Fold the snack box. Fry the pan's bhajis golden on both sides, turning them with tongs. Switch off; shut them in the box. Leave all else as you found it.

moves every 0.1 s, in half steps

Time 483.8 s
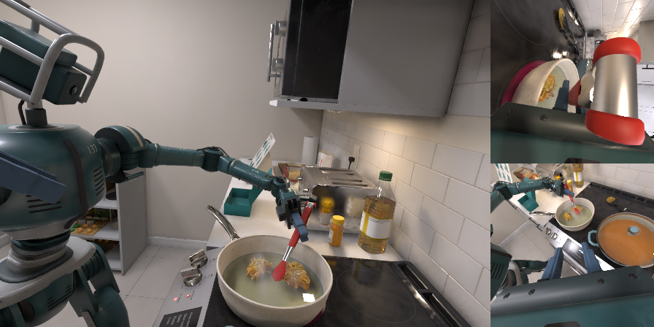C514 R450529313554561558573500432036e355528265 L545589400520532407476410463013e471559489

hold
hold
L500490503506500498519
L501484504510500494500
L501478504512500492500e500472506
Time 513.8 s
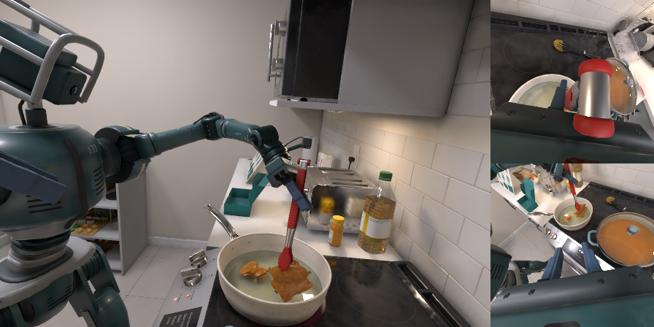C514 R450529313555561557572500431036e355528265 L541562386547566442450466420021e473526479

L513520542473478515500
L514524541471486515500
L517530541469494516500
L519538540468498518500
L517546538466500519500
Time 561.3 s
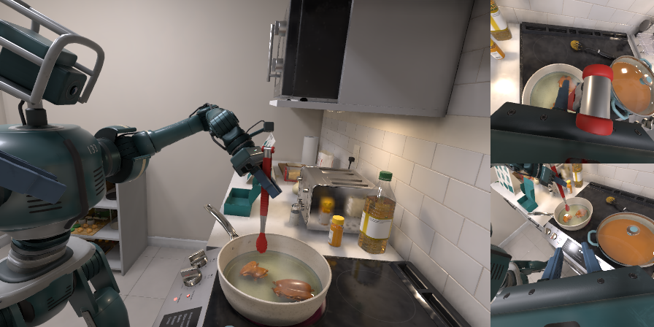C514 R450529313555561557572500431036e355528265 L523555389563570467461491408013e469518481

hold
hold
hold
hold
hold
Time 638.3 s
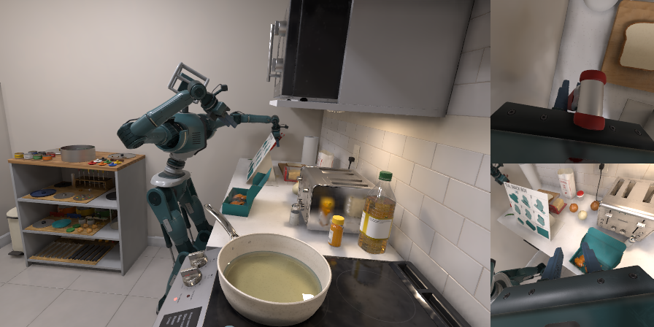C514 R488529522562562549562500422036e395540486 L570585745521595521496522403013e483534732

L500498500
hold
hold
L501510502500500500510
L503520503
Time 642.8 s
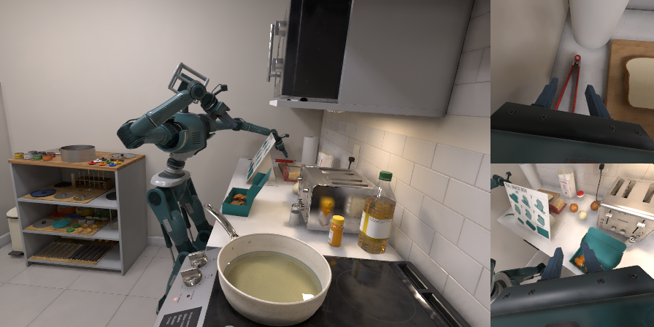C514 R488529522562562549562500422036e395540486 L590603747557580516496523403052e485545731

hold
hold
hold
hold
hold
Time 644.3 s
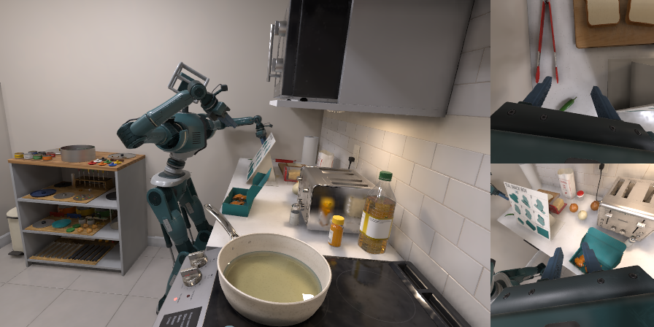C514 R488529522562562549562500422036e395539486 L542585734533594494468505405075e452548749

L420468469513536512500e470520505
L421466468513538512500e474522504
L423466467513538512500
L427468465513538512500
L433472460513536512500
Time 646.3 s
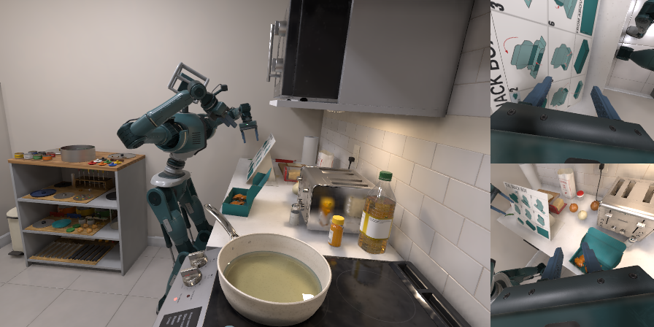C514 R488529522562562549562500421036e395540486 L513566657525597494405525520075e479527733

L500494442503524497500
hold
L500500500
hold
hold
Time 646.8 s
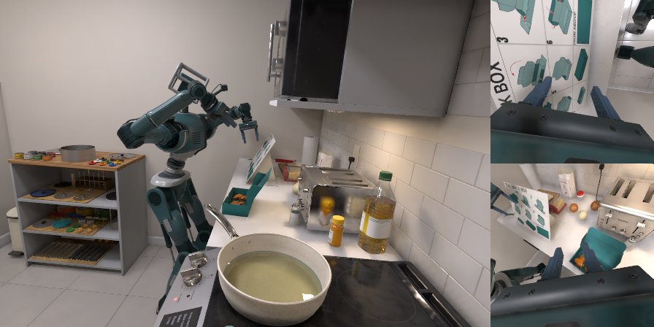C514 R488529522562562549562500422036e395540486 L514566652525597493407526527075e484524728

hold
hold
B500497500
B500494501
B500490502
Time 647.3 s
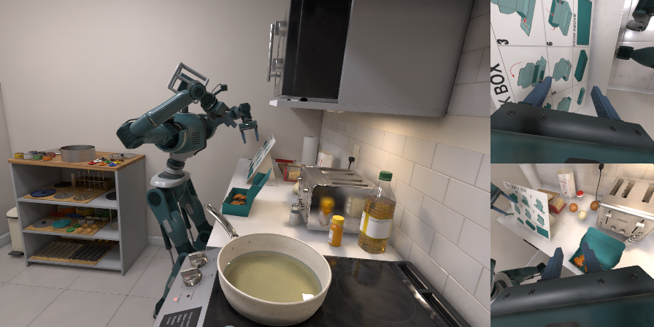C514 R488529520562562549562500422036e395540485 L513566650525597493407526526075e483525727

B499486502
B499483502
B499480503
B499477504
B499475504
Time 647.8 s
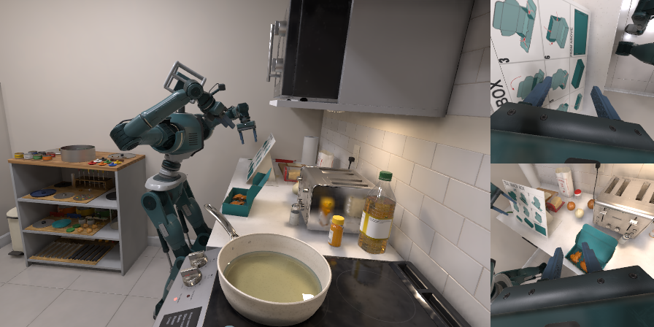C514 R486529512561562550563500422036e394540476 L510566642525597494407526525075e480525719

L499500498 B499472504
B498470505
B498467505
B498465505
B499463505
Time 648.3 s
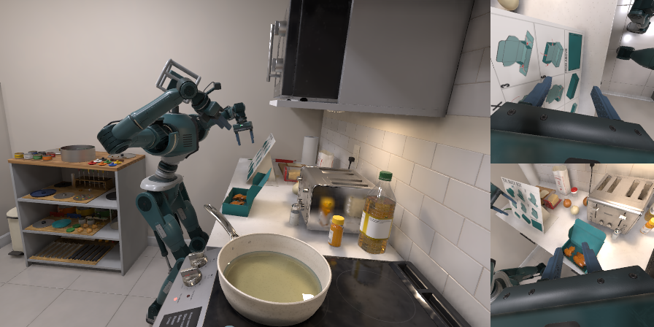C514 R483529497560562551564500423036e392540460 L505566627525597494406526524075e473525704

B498462506
B498461506
B498461506
B498460506
B498460506
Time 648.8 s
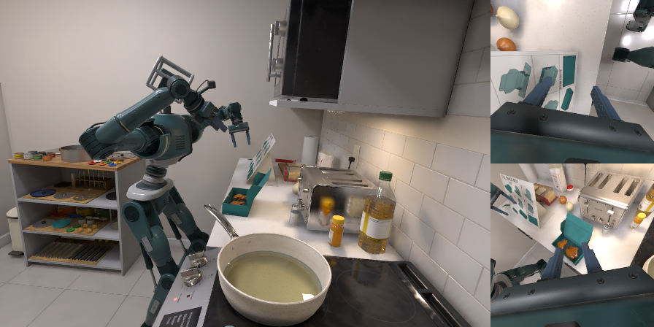C514 R480529478559562552566500425036e389540440 L499566609525597495406526522075e466525686

B498459506
B499460506
B499461506
B498462506
B498463506
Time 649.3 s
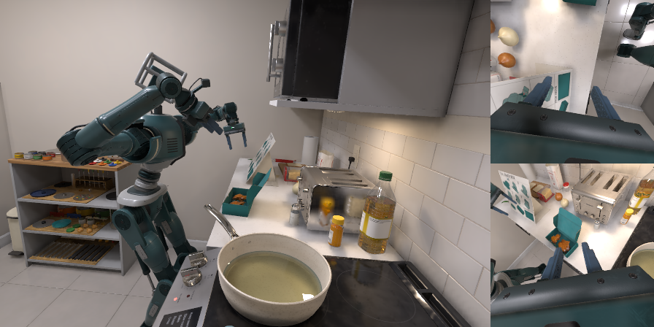C514 R478529460558562553568500426036e388540420 L493566592525597495405526520075e459525667

B498464505
B499466505
B499468505
B499470505
B498473504
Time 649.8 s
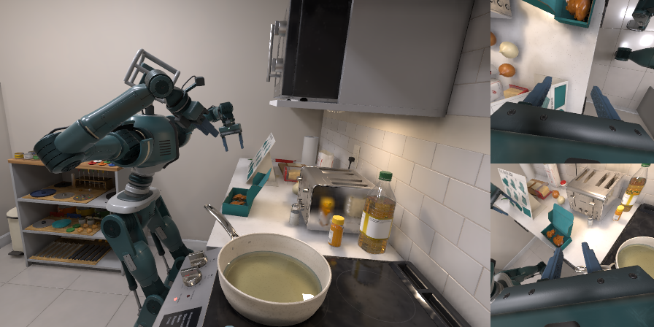C514 R476529445557562554569500428036e387540403 L489566577526597496405526518075e453524651

B498476503
B499479503
B499482503
B499485503
B499488502
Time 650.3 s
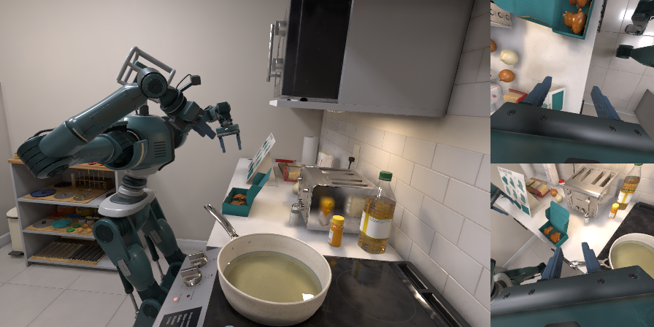C514 R475529436556562555570500428036e386540392 L487566568526597496405526517075e449524641

B500491501
B500495500
hold
hold
R503514516488490495490 L519500489500500500510
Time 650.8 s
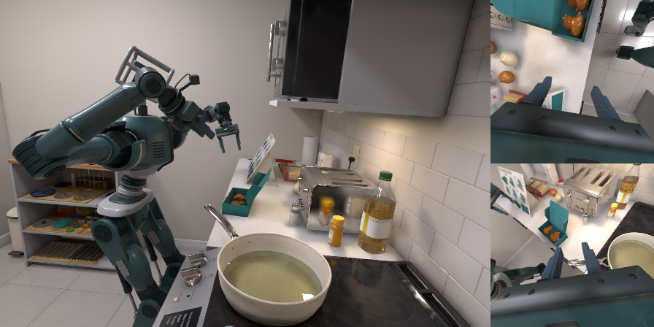C514 R474529435556562555570500429035e386540390 L487566566526597496405526517076e449524639

R507530526475480493500 L539502474499500498500
R511540530471476491500 L547504469500500497500
R509538532471474491500 L546502470
R508536533471474491500 L545500469500500497500
R508536533471476491500 L545502469
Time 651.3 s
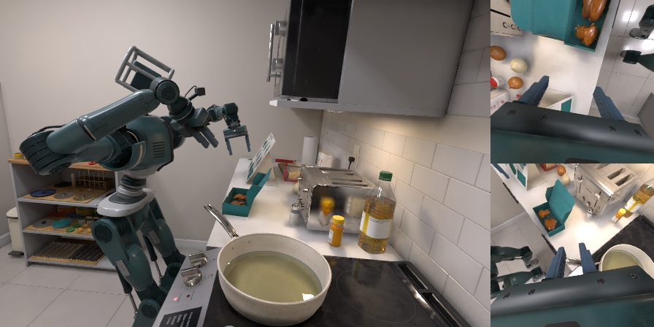C514 R477538443550571549583477450026e390537390 L498566558527596496405527517085e457523631

R509538532470476489500 L547504469497498497500
R508538533470476489500 L547502469
R508538533469476492500 L546500470500500497500e522488465
R508538533471476491500 L546502470500500497500
R509536532471474491500 L545502469499500496500
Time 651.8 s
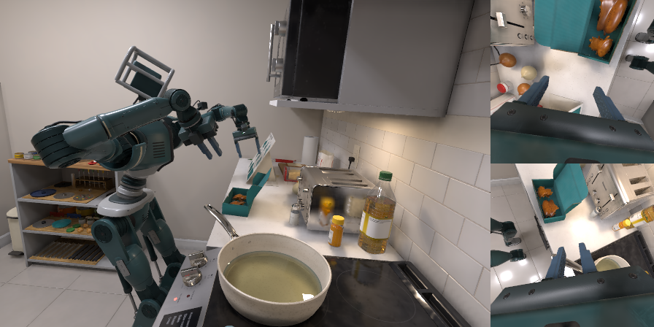C514 R479549452547579539588459478026e395533391 L511567550529596496406529516085e463521622

R508536533471474491500 L542504466
R509536535471476491500 L539504463
R509538532471476491500e526476509 L537508460500498497500
R509538532470476489500 L531510457499498496500
R508536533470476489500 L529510454
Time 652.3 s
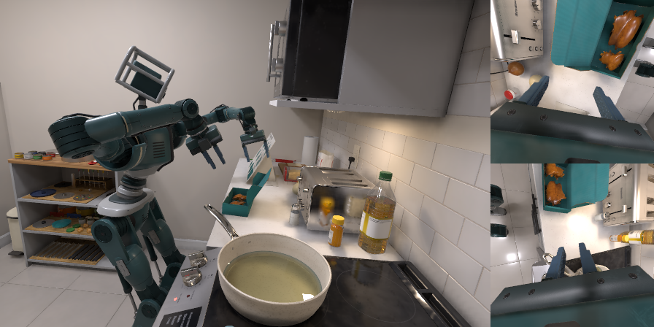C514 R481558460547584527586449511026e403528393 L520569540531595495406532515085e470521611

R506536534471476491500 L526512454
R506536532471476491500 L526514454500500497500
R506538532471476491500 L524514452
R508538533471474491500 L524512452499500496500
R508538533471474491500 L524512452
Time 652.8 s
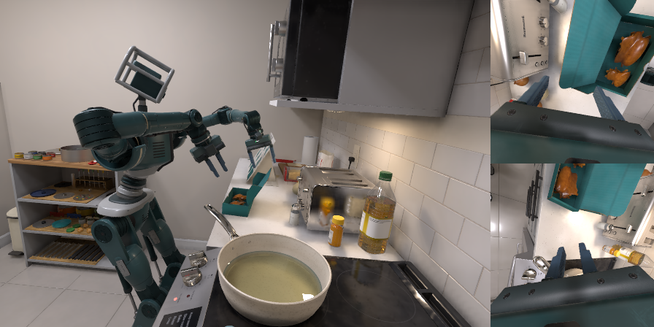C514 R483568469549586515575450543026e414523398 L527572527533594495407534515085e475522599

R506536532471476491500 L523512456
R504538531471476491500 L513508473499500498500
R505538533471476488500e546478534 L505502490
R503538534471476488500
R505536533471476491500
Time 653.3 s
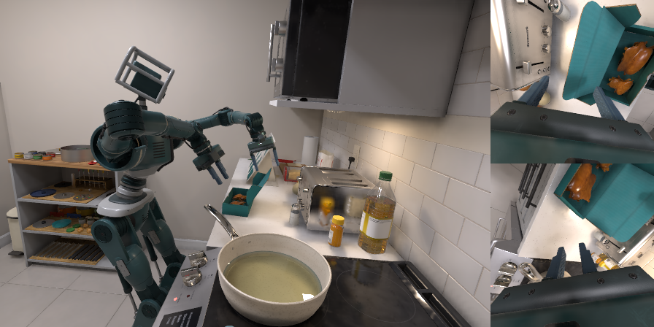C514 R484578478555584503558459571026e426518406 L529574523534594495407534514085e477524592

R504538531471476491500
R504540531471476491500
R502538533471476491500
R504538531471474491500
R505538533470474489500
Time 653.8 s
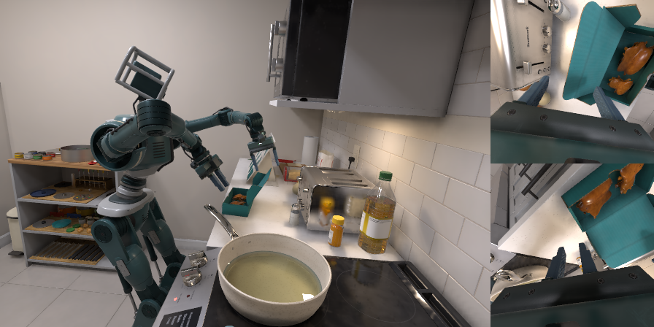C514 R485588486562578494537478590026e440516419 L529573523534594495407534514085e476524593

R504540531471476491500
R503538534471476491500
R504536531472476490500
R503528524478482493500
R500520516485488495500
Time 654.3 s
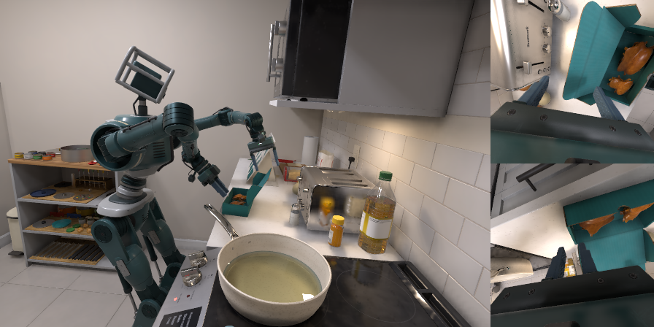C514 R486597493569571489517498598026e452518435 L529574523534594495407534514085e476524593

R501510507
hold
R500500500
hold
R500504500500500500497 L500502500
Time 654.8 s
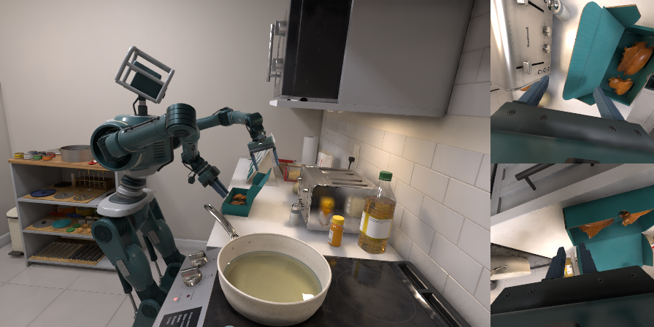C514 R486598494570571489516500599026e454518438 L529573523534594495407534514085e476524593

R506520498 L500510500
R513538497 L497518500
R517546498e516528512 L497524500
R516546500e515526511 L497524500
R510536499 L496524501
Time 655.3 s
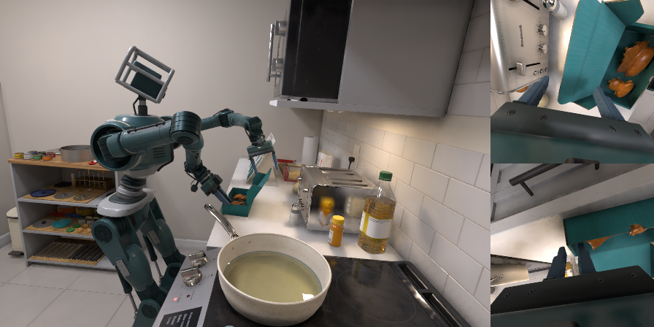C514 R489608493570571489516500599023e457524439 L529579522534594495407534514085e477525593

R507524499500500500477 L494524500
R504512499 L497522500
L497520500500500500487
L493510501500500503500
L490496501501500504473
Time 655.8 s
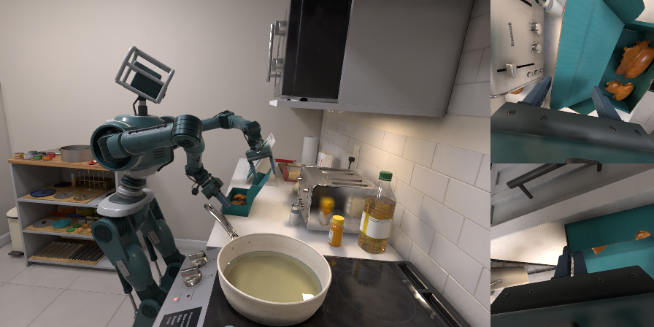C514 R490611493570571489516500599006e458526440 L527583523533594495407533514072e477528594

L489488502501500507500
L486488502502500509475
L481488503503500513500
L476488503502500517476
L476490503502500517500
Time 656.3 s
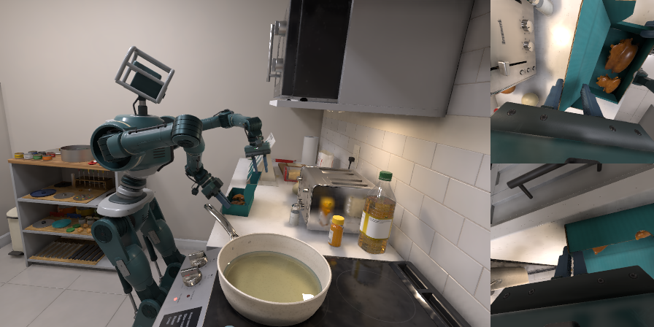C514 R490611493570570489516500599006e458526440 L523579523522597496404523515030e477526593

L479494503502500514477
L480498502502500509500
L483500502501500502490e495488507
L497504500498500489500e495490512
L514506498496500477500
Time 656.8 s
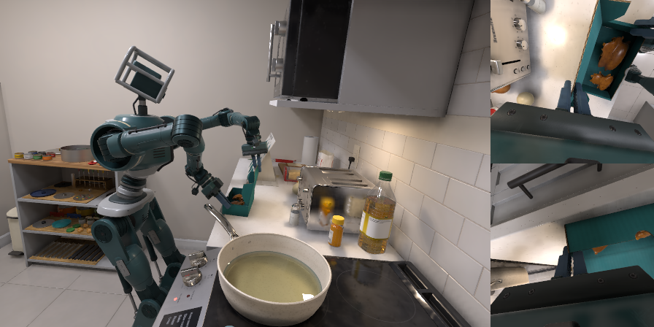C514 R490611493570571489516500599006e458526440 L520579524523597496404523515007e477525594

L524508497495500473500
L526508496496500471500
R500500500500498500500 L524508497496500471500
L524508497495500470500
L523512499495500467500
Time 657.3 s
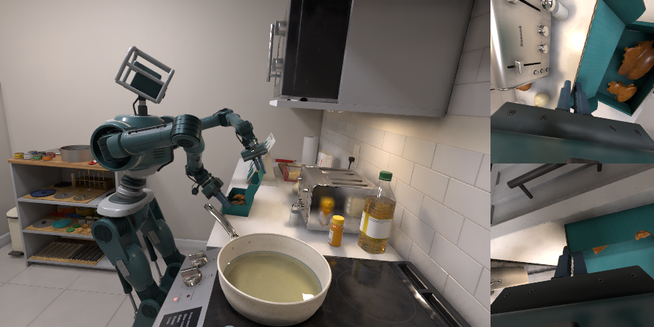C514 R490610493570571489516500599006e458526440 L526581523547588492413547514007e476525597

L520514498495500464500
L517514498495500464500
L516516497494500466500
L514516498495500467500
L514516498495500467500
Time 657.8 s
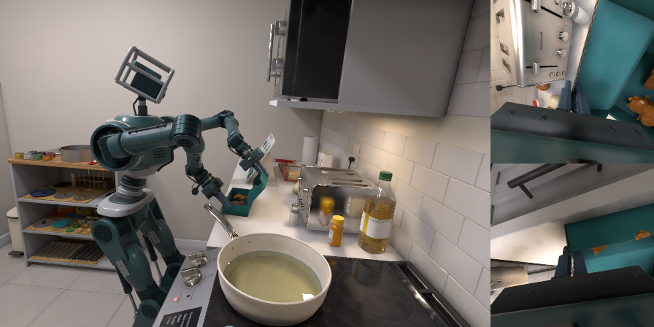C514 R490610493570571489515500599006e458526440 L530584522572569489432572511006e476527600

L513518499495500467500
L510518499495500467500
L508520501496498469500e508522491
L507520499495498470500
L509518498495500470500
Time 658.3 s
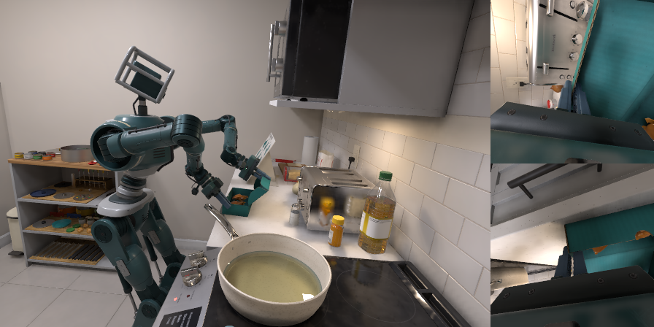C514 R490610493570571489516500599006e458526440 L532588522588545486456589507005e478533599

L509518498495500470500e508518479
L504512499497500481500e504498478
L500506497499500493500
hold
hold
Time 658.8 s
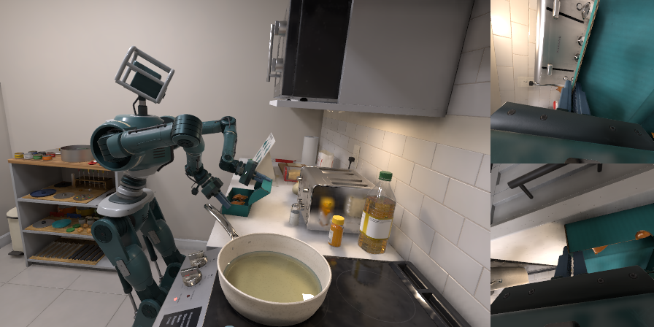C514 R490610493570571489516500599006e458526440 L533590522593534485467594505005e479535595

hold
R500500500500500500500 L500500500500500500500
hold
hold
hold
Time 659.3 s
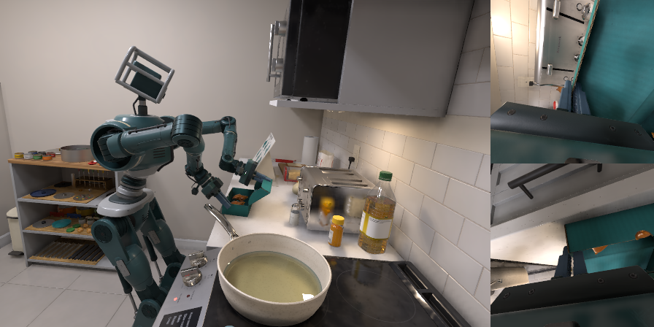C514 R490610493570571489516500599006e458526440 L533590521593534485467594505006e479535596

hold
L498498501503500513508
L496494501504500526500
L494492500505500530500
L494494500505500530500
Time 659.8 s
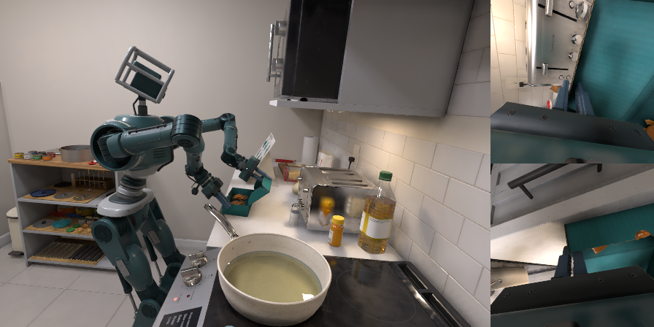C514 R490610493570571489516500599006e458526440 L532589522586549487451587508014e478531597

L494492500505500533500
L494490500505500533500
L493492501505500530500
L493494501505500530540
L493496501505500533540e495478491
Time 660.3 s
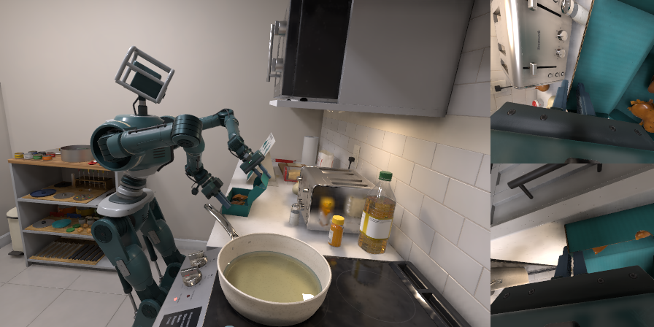C514 R490610493570571489516500599006e458526440 L531587522568572489428569511021e476525598

L493500501506500534540
L493502501506500534540
L493504501505500536535
L493504501505500536500
L491504502505500536500
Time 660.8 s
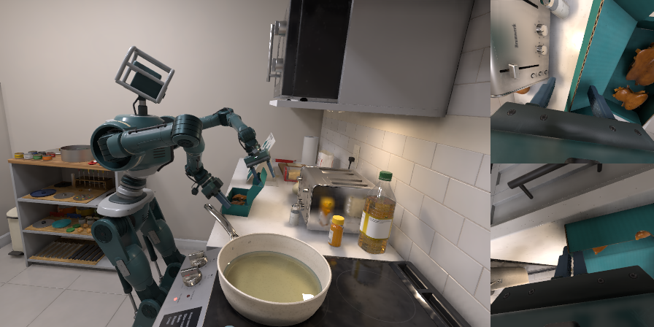C514 R490610493570571489516500599006e458526440 L529587522542591494411542514066e476524594

L490502501505500536500
L491502502505500533500
L494502500504500520500
hold
L500500500
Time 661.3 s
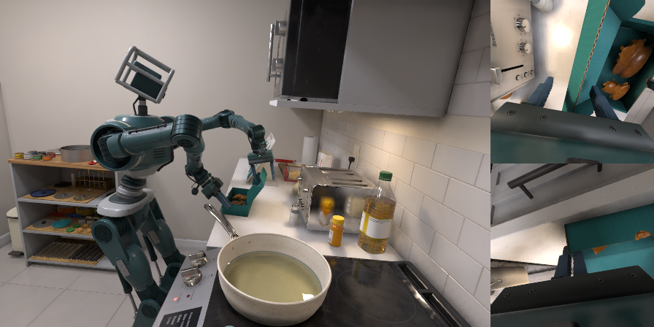C514 R490610493570571489516500599006e458526440 L527588522524597496404524515070e478526590

L501498502500500500500
hold
hold
L473508502502500511505
L448512508504500523500
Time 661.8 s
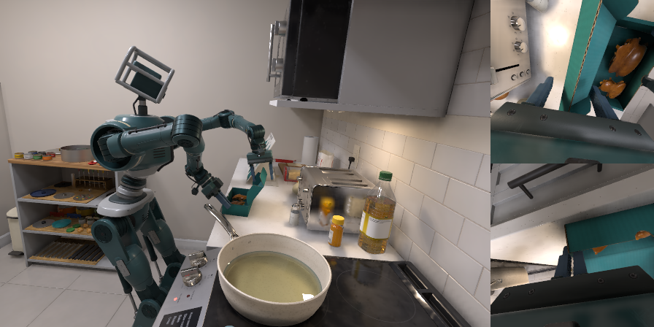C514 R490610493570571489516500599006e458526440 L524589523518598497403519516074e478526590

L441502509504500526500
L447488509503500524500
L448480508503500524500
L451480508504500526500
L458484507505500530500
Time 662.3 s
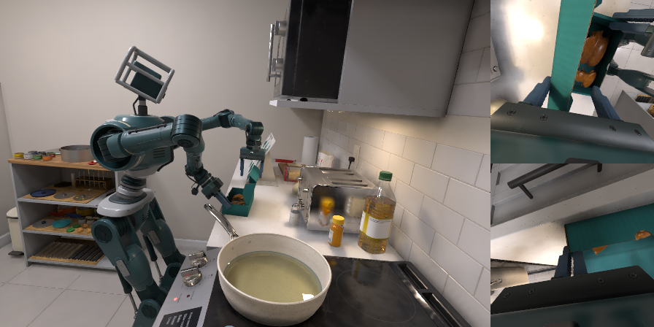C514 R490610493570571489516500599006e458526440 L510585525496600500401496516075e477526591

L463488506506500534500
L464490505507500539500
L467490505507500539495
L474492504506500540500
L479496503506500540500
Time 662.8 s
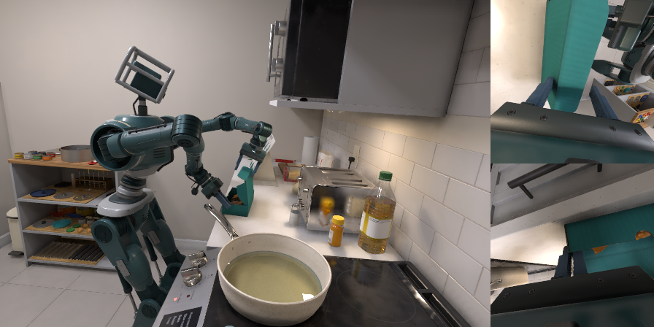C514 R490610493570571489516500599006e458526440 L502582526462592506409462514070e479530585

L481498503506500540500
L483500502507500539491e501518456
L487504501506500532500e500516460
L490508501504500520490
L494512502499500498500
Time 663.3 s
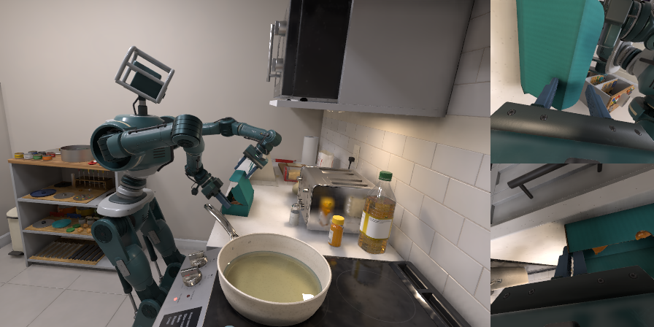C514 R490611493570571489515500599006e458526440 L499583527439579510422438512052e480535575

L497510503496500480500
L498510501495500470500
L500510500496500469496
L500510500495500470500
L497508500495500470500
